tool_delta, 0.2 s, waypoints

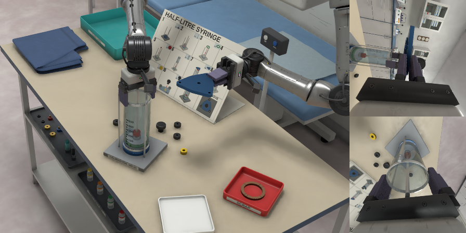R -58 963 1402, 0 100 0, -85 0 -53, 86. L 177 886 1405, -76 0 -65, 0 -100 0, 10. Base. Camera 1191, 4 59 80, 100 -6 0

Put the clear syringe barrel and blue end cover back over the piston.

R500500503500500500488 L500501500499500500490 B500500500
